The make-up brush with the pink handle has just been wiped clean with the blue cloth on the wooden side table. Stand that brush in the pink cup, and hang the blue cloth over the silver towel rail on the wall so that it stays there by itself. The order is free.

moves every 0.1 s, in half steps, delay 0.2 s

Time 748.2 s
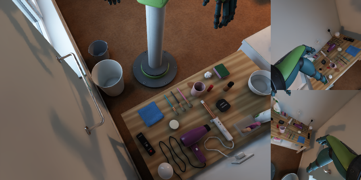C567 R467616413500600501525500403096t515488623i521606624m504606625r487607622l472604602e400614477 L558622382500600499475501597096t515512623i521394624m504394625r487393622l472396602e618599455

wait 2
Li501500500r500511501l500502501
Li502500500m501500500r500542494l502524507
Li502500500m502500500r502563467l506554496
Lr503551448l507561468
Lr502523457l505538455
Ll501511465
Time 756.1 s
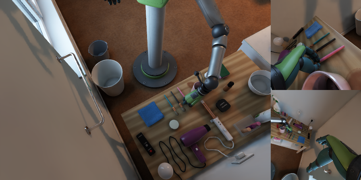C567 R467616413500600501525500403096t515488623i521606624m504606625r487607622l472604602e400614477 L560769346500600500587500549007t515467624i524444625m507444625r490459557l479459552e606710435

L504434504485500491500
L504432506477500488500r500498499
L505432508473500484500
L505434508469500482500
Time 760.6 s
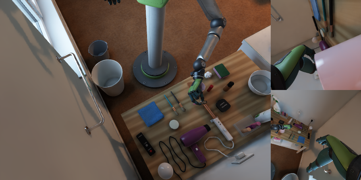C567 R467616413500600501525500403096t515488623i521606624m504606625r487607622l472604602e400614477 L573745335547529417587500549010t515468625i524443625m507443626r490457556l478459551e611722461

Lt500505500i500493500m500493500r500501501l500501501
Lt500509500i500488500m500488500r500500503
Lt500506500r500501504l500501504
Lr500503504l501501504
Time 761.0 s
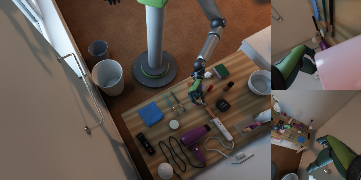C567 R467616413500600501525500403096t515488623i521606624m504606625r487607622l472604602e400614477 L573745335547529417587500549019t515472625i524439625m507438626r490458557l478459551e611722461

Lr500502506l501501506
hold
Lm499500500l500500504
Lr500500502
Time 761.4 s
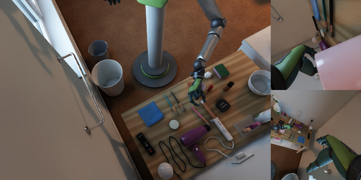C567 R467616413500600501525500403096t515488623i521606624m504606625r487607622l472604602e400614477 L573745335547529417587500549032t515477625i524430625m507430626r490460563l479461557e611722461

hold
hold
L495494510
L488488523
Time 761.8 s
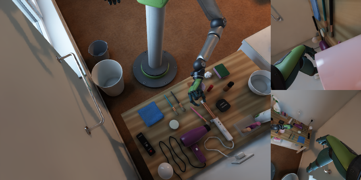C567 R467616413500600501525500403096t515488623i521606624m504606625r487607622l472604602e400614477 L573745335547529417587500549032t515477625i524430625m506430626r490460566l478461560e611722461

L477480542
L468470556
L466450559
L469432550t500501500i500498500m500498500
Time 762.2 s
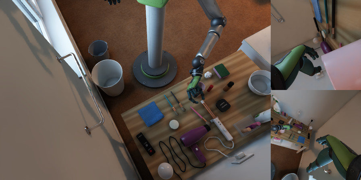C567 R467616413500600501525501403096t515488623i521606624m504606625r487607622l472604602e400614477 L570742342547529417587500549032t515477625i524430625m506430626r490460566l478461560e612723467

L466422534504496506500
L459426521509492511500
L450454501513488517500
L441488490518484523500
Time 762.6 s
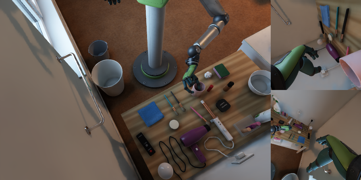C567 R467616413500600501525500403096t515488623i521606624m504606625r487607622l472604602e400614477 L562727352548532418586502551035t515478625i524428625m506428626r490460566l478461560e615720465

L439506482518482525500
L438512480518482525500
L440514480520482527500
L442514480520484527500
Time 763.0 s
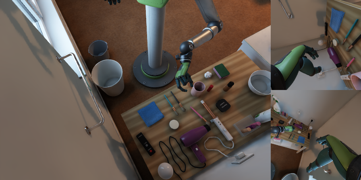C567 R467616413500600501525500403096t515488623i521606624m504606625r487607622l472604602e400614477 L550725350550550430578509562035t515478625i524428625m506428626r490460566l478461560e598728454

L442514480520484525500
L441514482518482525500
L441514482518482527500
L442514480520484527500
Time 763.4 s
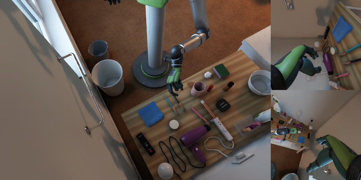C567 R467616413500600501525500403096t515488623i521606624m504606625r487607622l472604602e400614477 L537729346546569445567513573035t515478625i524428625m506428626r490460566l478461560e580732447

L444514480520484525500
L442516480518482525500
L442516480518482525500e436488472
L447516482520482525500e458480467
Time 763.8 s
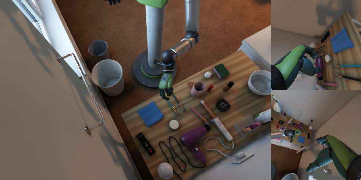C567 R467616413500600501525500403096t515488623i521606624m504606625r487607622l472604602e400614477 L524733342537585462554513583035t515478625i524428625m506428626r490460566l478461560e563731441

L449518482520482527500e467476464
L449522482518482527500e478474465
L453526483518484527500e490474467
L461534485518484525500e490478475
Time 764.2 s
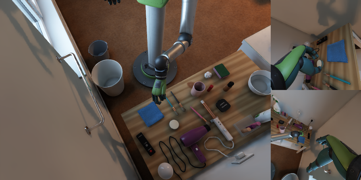C567 R467616413500600501525500403096t515488623i521606624m504606625r487607622l472604602e400614477 L511737339523595480540510591035t515478625i524428625m506428626r490460566l478461560e555726433

L475546488518484523500e499486482
L485554493516484523500e504494494
L498546496511488517500
L500530498507494510500
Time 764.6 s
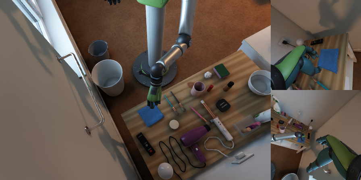C567 R467616413500600501525500403096t515488623i521606624m504606625r487607622l472604602e400614477 L503746336507600495526503596035t515478625i524428625m506428626r490460566l478461560e554723429

L500514500502498506500
hold
L500500500500500500500
L500500500
